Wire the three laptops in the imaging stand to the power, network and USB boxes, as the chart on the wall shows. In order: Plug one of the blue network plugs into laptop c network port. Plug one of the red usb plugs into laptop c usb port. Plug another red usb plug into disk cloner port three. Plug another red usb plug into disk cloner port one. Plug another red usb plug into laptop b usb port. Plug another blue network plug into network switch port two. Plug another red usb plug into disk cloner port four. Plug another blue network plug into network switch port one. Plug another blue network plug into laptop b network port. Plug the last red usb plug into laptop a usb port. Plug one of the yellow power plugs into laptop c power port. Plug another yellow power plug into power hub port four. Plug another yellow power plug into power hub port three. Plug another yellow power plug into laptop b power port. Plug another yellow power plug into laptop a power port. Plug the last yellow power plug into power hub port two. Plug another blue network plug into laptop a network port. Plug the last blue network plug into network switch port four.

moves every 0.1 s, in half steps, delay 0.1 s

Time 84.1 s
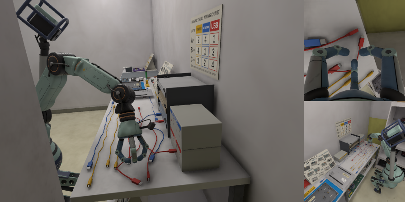C518 R480600386514587452425477437027t500478632i518511632m482511632e401517457

R501518498
R500506500500500500500
hold
R500500500
R500498500
R498482496
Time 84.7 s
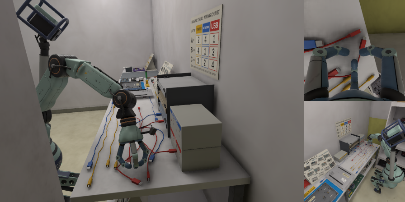C518 R480604385513586451427476437027t500478632i518511632m482511632e402519456

R496468492500498500500
R493470489503488500500
R493482486506476499500
R493492486507468501500
R493498486506466502500
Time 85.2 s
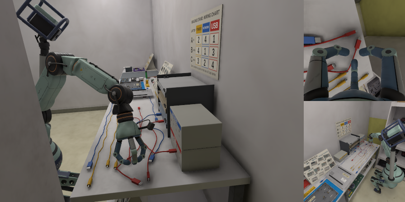C518 R479598383518587455433477430027t500478632i518511632m482511632e399516456

R493502489504464501500
R494504492503464500500
R495506491500464497500
R495508491500466497500
R495508491497468497500
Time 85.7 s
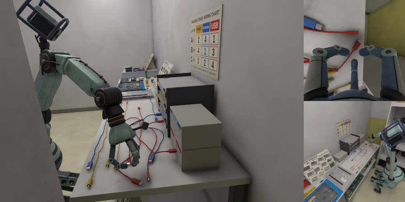C518 R478599380530589465460479411027t500478632i518511632m482511632e395514453

R495508493495470496500
R495510493494476498500
R495512493496480499500
R496516492497486500500
R495518491497490500500
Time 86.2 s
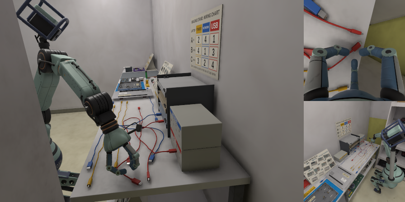C518 R477601378540587471482476405027t500478632i518511632m482511632e393513451

R497514495
hold
hold
hold
R501502498t500506500i496498500m504497500
R504504498
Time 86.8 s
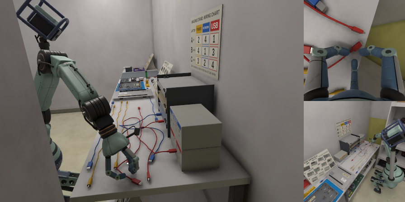C518 R477604377541586471487475404027t500479632i518511632m482511632e394514450

R504508498i496498500m504498500
R504508498t500500499i499499499m502499499
R504508498t500502499i496497498m504498498
R504510498t500499500i499499500m501499500
R503510500t500502499i497498498m503498498
